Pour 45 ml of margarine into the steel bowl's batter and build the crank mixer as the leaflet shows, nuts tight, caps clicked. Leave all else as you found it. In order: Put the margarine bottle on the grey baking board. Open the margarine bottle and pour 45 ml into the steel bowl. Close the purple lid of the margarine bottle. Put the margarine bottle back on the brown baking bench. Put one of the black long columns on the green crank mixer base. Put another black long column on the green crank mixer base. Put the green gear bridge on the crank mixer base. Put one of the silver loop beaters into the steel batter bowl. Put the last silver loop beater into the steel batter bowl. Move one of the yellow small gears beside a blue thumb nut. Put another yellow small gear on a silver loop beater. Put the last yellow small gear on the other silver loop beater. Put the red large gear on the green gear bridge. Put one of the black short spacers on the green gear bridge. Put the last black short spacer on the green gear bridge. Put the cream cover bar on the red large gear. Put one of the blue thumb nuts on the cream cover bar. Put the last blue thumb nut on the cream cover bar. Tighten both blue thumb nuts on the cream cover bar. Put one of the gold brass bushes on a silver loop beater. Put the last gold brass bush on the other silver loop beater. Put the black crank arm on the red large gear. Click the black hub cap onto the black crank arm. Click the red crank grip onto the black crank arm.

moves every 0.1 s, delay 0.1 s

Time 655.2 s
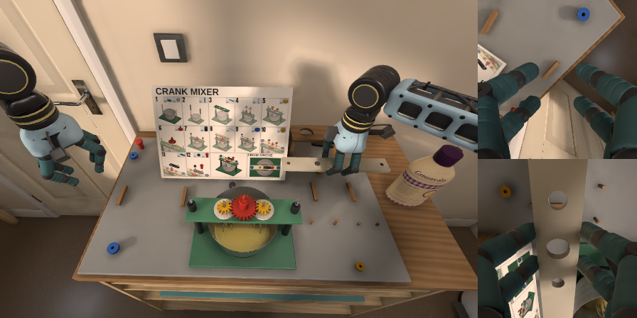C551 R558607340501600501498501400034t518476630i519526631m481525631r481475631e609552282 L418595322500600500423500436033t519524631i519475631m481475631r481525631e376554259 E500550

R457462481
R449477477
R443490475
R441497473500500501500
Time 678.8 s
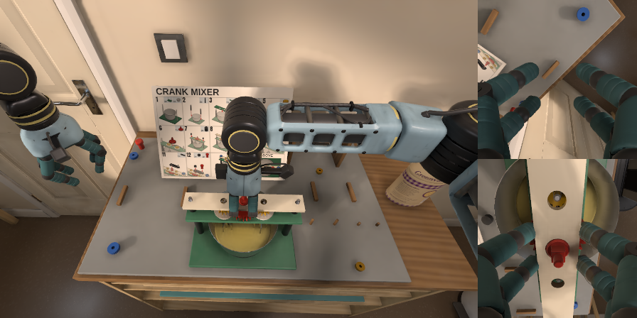C551 R502613313500600499498499400034t518475631i519525630m481525630r481475631e578555301 L418595322500600500423500436033t519524631i519475631m481475631r481525631e377554259 E500550

hold
hold
hold
hold
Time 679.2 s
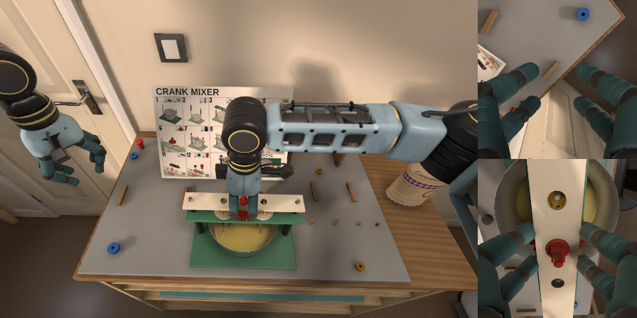C551 R502613313500600499498499400034t518475631i519525630m481525630r481475631e578555301 L418595322500600500423500436033t519524631i519475631m481475631r481525631e377554259 E500550

hold
hold
hold
hold
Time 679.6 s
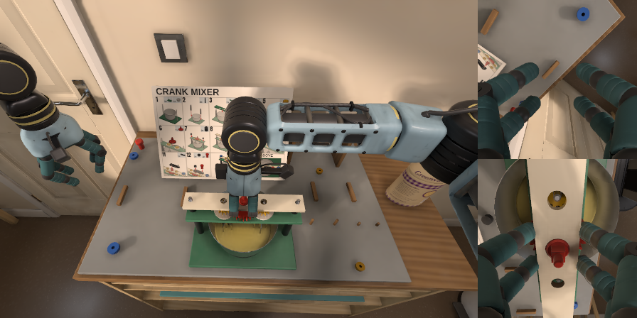C551 R502613313500600499498499400034t518475631i519525630m481525630r481475631e578555301 L418595322500600500423500436033t519524631i519475631m481475631r481525631e377554259 E500550

hold
hold
hold
hold
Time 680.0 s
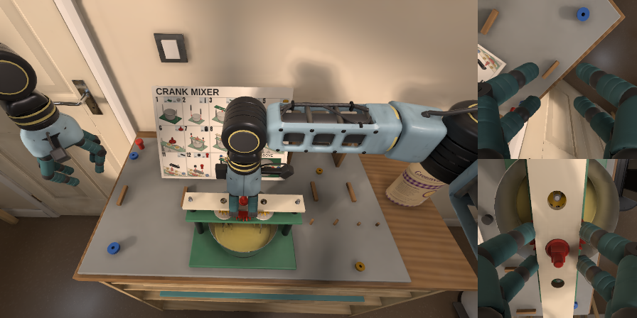C551 R502613313500600499498499400034t518475631i519525630m481525630r481475631e578555301 L418595322500600500423500436033t519524631i519475631m481475631r481525631e377554259 E500550

hold
hold
hold
hold
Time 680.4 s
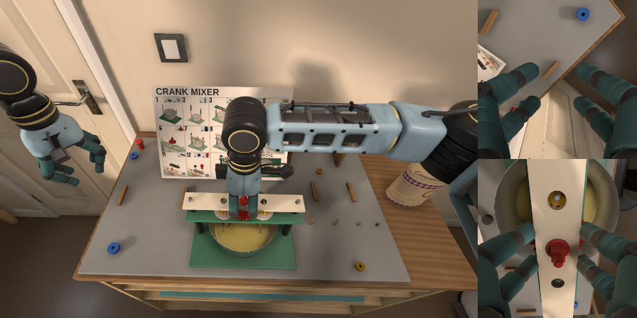C551 R502613313500600499498499400034t518475631i519525630m481525630r481475631e578555301 L418595322500600500423500436033t519524631i519475631m481475631r481525631e377554259 E500550

hold
hold
hold
hold
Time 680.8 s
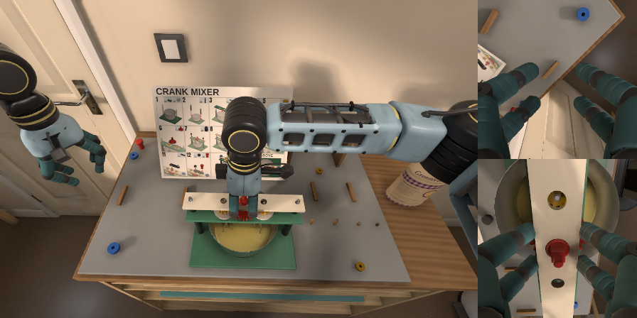C551 R502613313500600499498499400034t518475631i519525630m481525630r481475631e578555301 L418595322500600500423500436033t519524631i519475631m481475631r481525631e377554259 E500550

hold
hold
hold
hold
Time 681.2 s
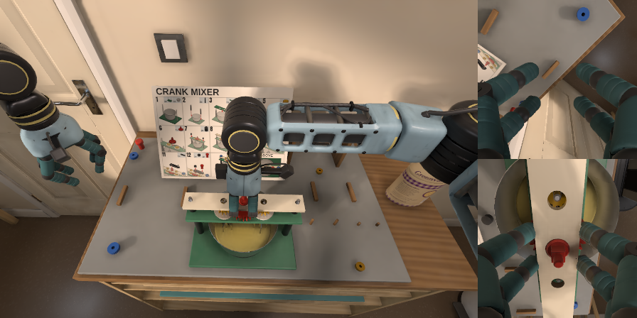C551 R502613313500600499498499400034t518475631i519525630m481525630r481475631e578555301 L418595322500600500423500436033t519524631i519475631m481475631r481525631e377554259 E500550

hold
hold
hold
hold
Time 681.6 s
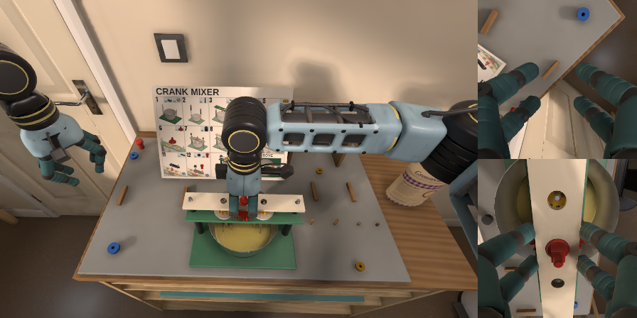C551 R502613313500600499498499400034t518475631i519525630m481525630r481475631e578555301 L418595322500600500423500436033t519524631i519475631m481475631r481525631e377554259 E500550

hold
hold
hold
hold
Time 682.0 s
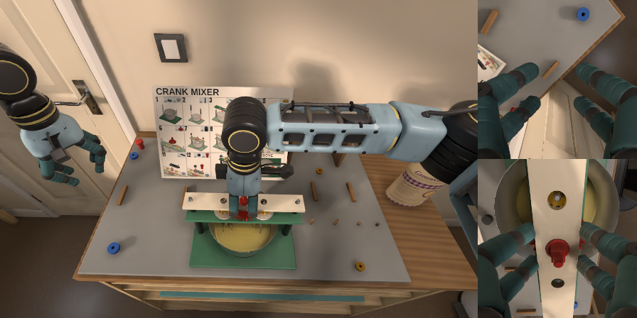C551 R502613313500600499498499400034t518475631i519525630m481525630r481475631e578555301 L418595322500600500423500436033t519524631i519475631m481475631r481525631e377554259 E500550

hold
hold
hold
hold
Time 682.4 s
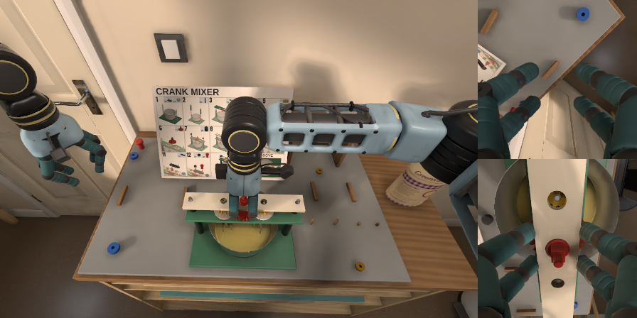C551 R502613313500600499498499400034t518475631i519525630m481525630r481475631e578555301 L418595322500600500423500436033t519524631i519475631m481475631r481525631e377554259 E500550

R501502499
R501504499
R501506499
R501508499
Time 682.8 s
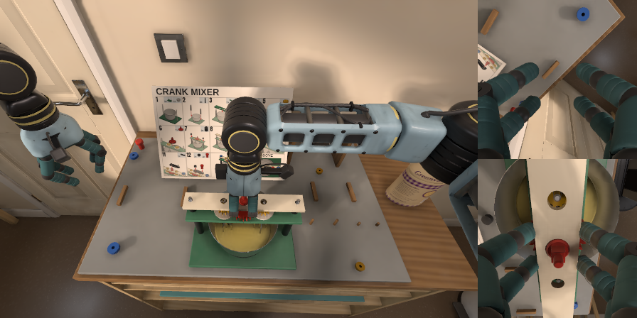C551 R502613313500600499497499400034t518475631i519525630m481525630r481475631e578555301 L418595322500600500423500436033t519524631i519475631m481475631r481525631e377554259 E500550

R501499500
R501499499t500520492m500469487r500530487
hold
hold
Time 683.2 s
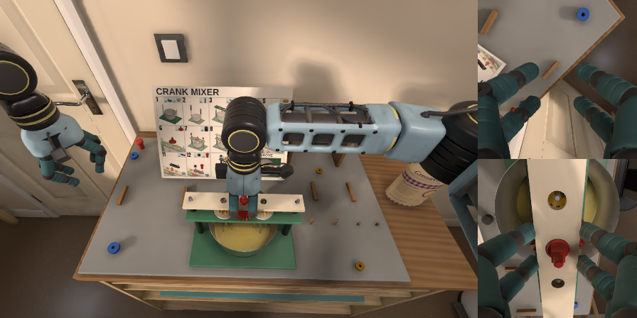C551 R502613314500600498498499400034t518476630i519525630m481525630r481475631e577555301 L418595323500600500423500436033t519524631i519475631m481475631r481525631e377554259 E500550

hold
hold
hold
hold
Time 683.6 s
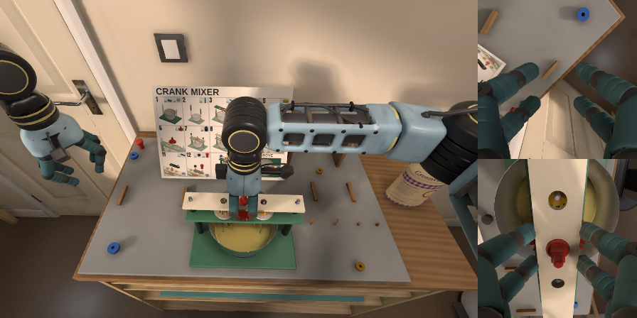C551 R502613313500600499498499400034t518476630i519525630m481525630r481475631e578555301 L418595322500600500423500436033t519524631i519475631m481475631r481525631e377554259 E500550

hold
hold
hold
hold
